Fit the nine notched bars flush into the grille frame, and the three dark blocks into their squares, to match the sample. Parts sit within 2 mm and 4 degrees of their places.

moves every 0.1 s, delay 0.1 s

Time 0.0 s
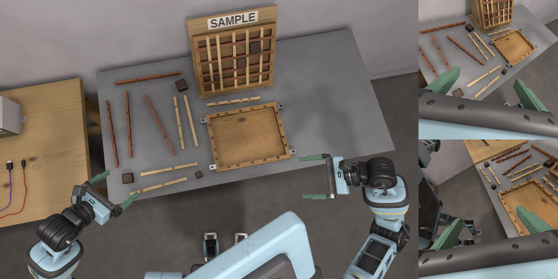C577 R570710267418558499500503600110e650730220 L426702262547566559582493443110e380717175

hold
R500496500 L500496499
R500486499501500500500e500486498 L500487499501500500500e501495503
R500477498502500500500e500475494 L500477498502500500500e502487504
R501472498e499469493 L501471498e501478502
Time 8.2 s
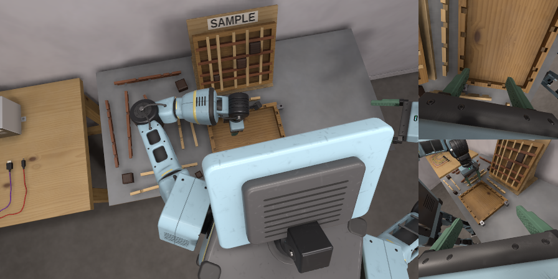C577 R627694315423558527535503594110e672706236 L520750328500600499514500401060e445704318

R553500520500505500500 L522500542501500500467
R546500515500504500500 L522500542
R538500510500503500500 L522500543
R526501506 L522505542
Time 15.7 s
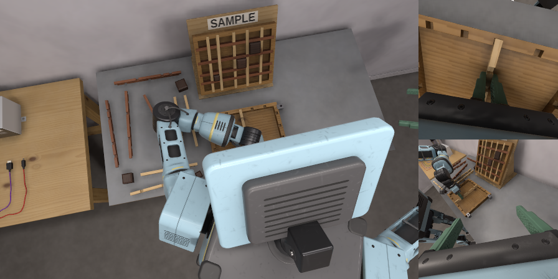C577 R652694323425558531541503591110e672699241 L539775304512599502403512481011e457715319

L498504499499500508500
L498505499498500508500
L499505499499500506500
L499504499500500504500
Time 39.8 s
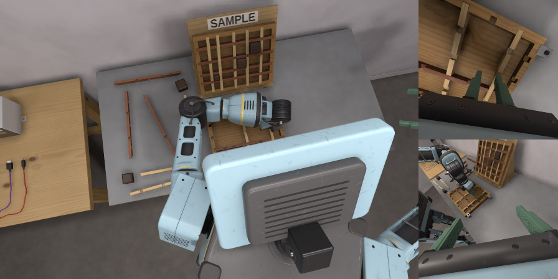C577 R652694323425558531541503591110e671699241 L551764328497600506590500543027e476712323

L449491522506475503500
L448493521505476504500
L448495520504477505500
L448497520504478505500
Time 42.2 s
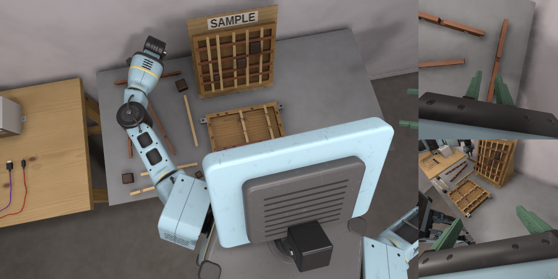C577 R652694323425558531541503591110e672699241 L417765385461592492481500598027e437700314

L489513511
L498512505
L502508501
hold
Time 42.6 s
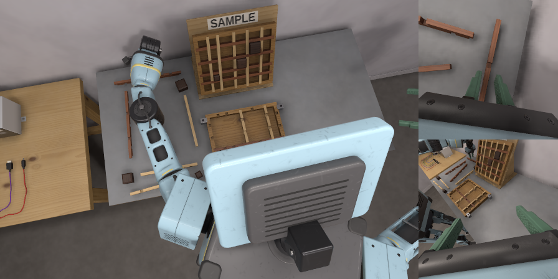C577 R652694323425558531541503591110e672699241 L414769388460591492481500598027e443702317

hold
hold
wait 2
L500505500
L499511500501499501500
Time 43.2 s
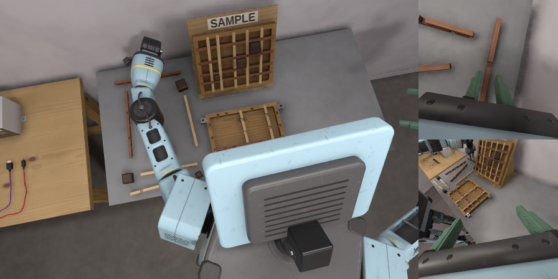C577 R652694323425558531541503591110e672699241 L414770388460591493481500598027e443703317

L500515500
L500516500
L500513500
L500508500
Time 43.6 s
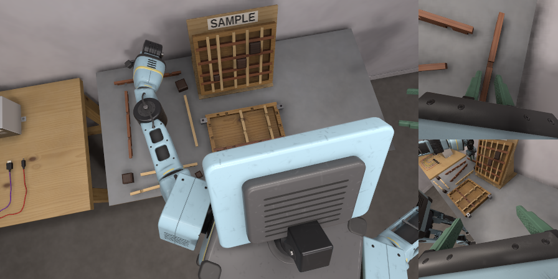C577 R652694323425558531541503591110e672699241 L414776388459591493481499598027e447706318

hold
hold
hold
L500500500500500500473
hold
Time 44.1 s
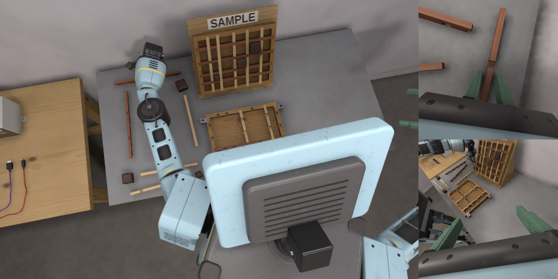C577 R652694323425558531541503591110e672699241 L414777388459591493481499598027e448706318

hold
hold
hold
hold
L500495500
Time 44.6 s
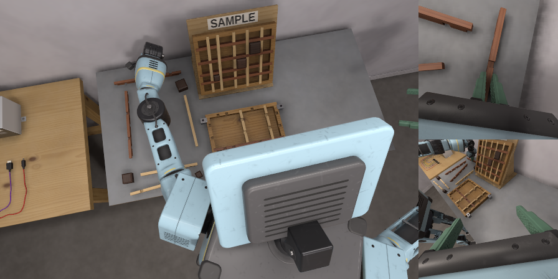C577 R652694323425558531541503591110e672699241 L414777388459591493481499598011e448706318

L500486500
L500480498500502500500
L501480492500506500500
L501481488499509500500
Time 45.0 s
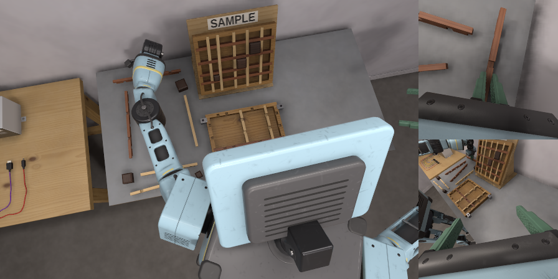C577 R652694323425558531541503591110e672699241 L414771387459591494483499599011e438702314

L501482487499509500500
L503484483499513500500
L505488477499518501500
L506490472498522501500
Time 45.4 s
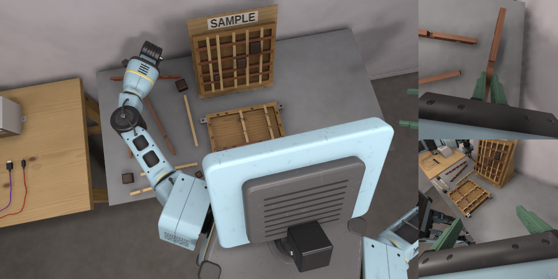C577 R652694323425558531541503591110e672699241 L415763380457590501502499600011e423698304

L507492469498525500500
L508493468498526500500
L510494468498527501500
L512495470499527501500
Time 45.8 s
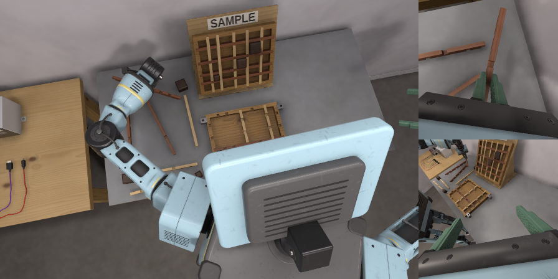C577 R652694323425558531541503591110e672699241 L419759367459590516539502592011e409691289

L513496471499527501500
L514496472499528501500
L515497473499528501500
L517497473499527501500
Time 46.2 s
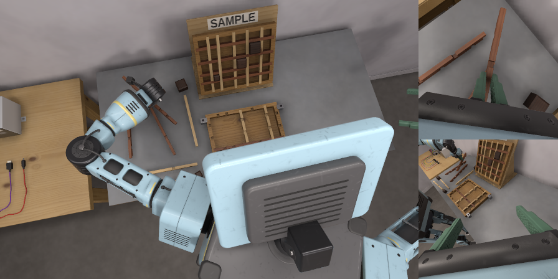C577 R652694323425558531541503591110e672699241 L425757354467589531574504568011e402684276

L519498474500527501500
L520498476500527501500
L521498477500527501500
L523499477500527501500e495490480
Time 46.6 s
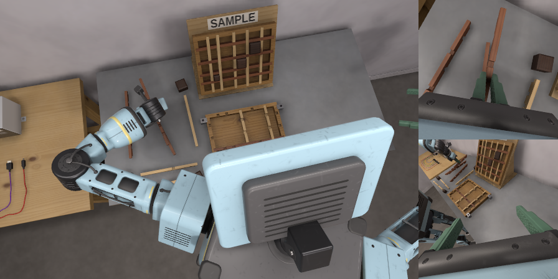C577 R652694323425558531541503591110e672699241 L434756343480589542595507532011e399677266

L525500478500527501500
L527499481501527501500
L529500481501527501500
L531500482501527501500
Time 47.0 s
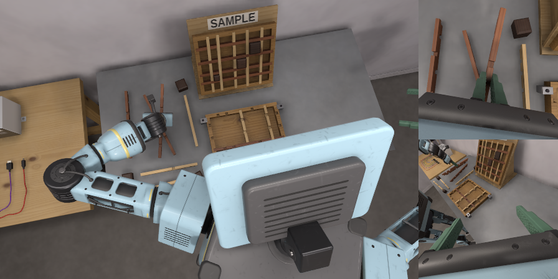C577 R652694323425558531541503591110e672699241 L446756334497588547599509490011e398673260

L534500484501527500500
L537500486501527500500
L541500488501527500500
L544500490501527500500
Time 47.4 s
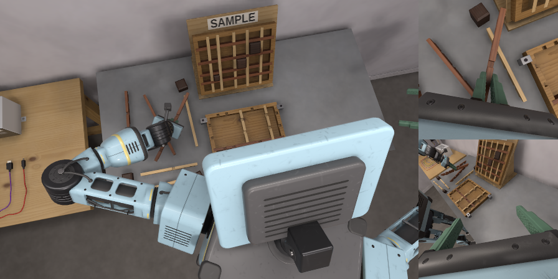C577 R652694323425558531541503591110e672699241 L462756327516587546587511451011e398674262

L549500493501527501500
L553500496501527501500
L556500500501525500500
L557501504501522499500
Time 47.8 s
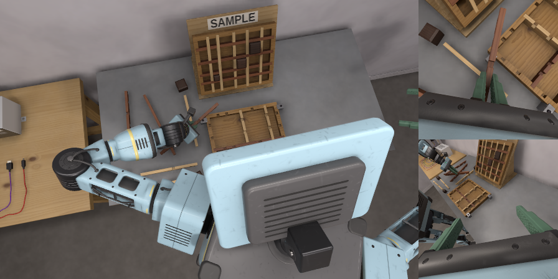C577 R652694323425558531541503591110e672699241 L484756325532587538559512421011e402684276

L558502507501520499500
L558502510501517500500e533533546
L558502513501514500500e539529546
L557503515502511500500e543526542
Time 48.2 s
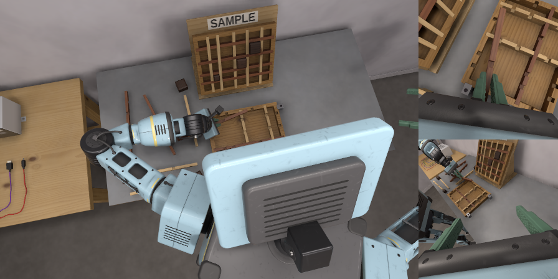C577 R652694323425558531541503591110e671699241 L510757329542586528534513407011e416699297

L554506516501509500500
L550506517501507500500
L542509515500504500500
L531511511500502499500
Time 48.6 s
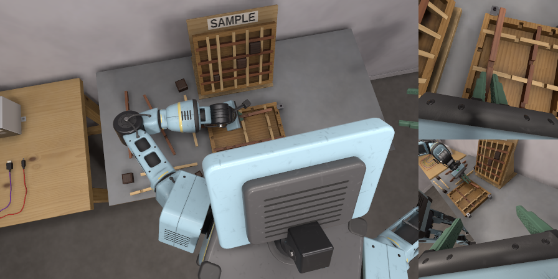C577 R652694323425558531541503591110e671699241 L533760337545586523522514403011e435708310

L515512506
L503511502
hold
L499502499
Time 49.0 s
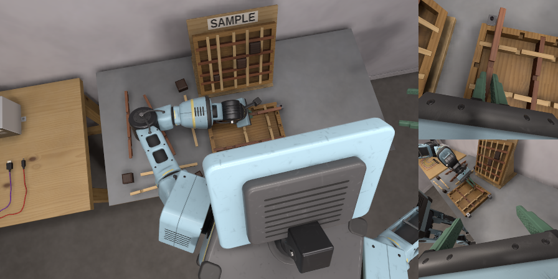C577 R652694323425558531541503591110e671699241 L539765339546586522521514403011e439711312

hold
L500500500
L500500500
L500502500501501500500
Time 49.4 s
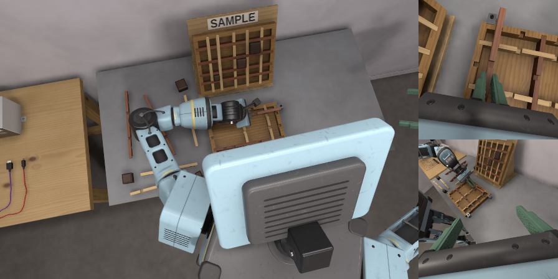C577 R652694323425558531541503591110e671699241 L539765339546586522521514403011e439711312

L500504500
L500505500
L499505500
L498504499
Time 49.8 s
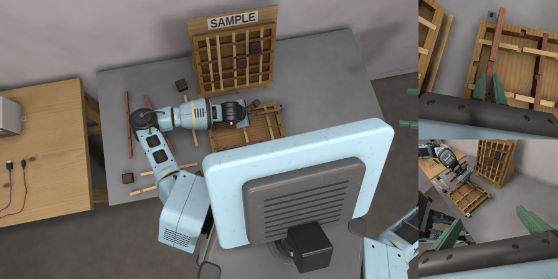C577 R652694323425558531541503591110e671699241 L539767339547586523520514403011e439712311

L497505499499500502500
L499507500499500505500
L499510500499500506500
L500511500499500506500
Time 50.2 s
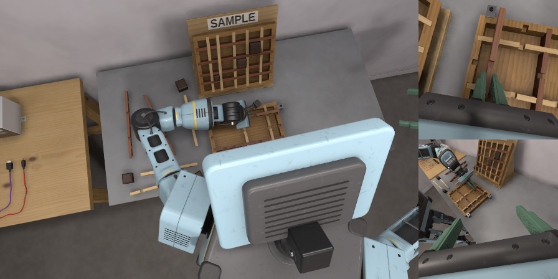C577 R652694323425558531541503591110e671699241 L539770339542588521519514403011e441713312

L500510500499500504500
L500508500500499502500
L500505499
L500503498
